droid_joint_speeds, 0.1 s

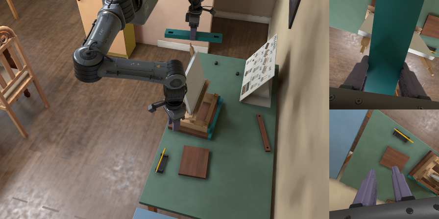R joints 98 91 -109 114 -81 -4 70, 329 -501 505, -1 0 -100, -67 74 0, 30. L joints 104 25 -107 137 -69 0 27, 284 73 551, -1 -8 -100, 11 -99 8, 54. Torso joints 766. Base. Camera 520 -1227 1464, -20 63 -75, 96 27 -2

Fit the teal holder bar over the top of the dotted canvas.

[0.00, 0.00, 0.00, -0.01, 0.01, 0.00, 0.00, 0.68, 0.11, -0.33, -0.08, -0.06, 0.13, -0.08, -0.89, 0.53, 0.003, 0.000, 0.000, 0.00]
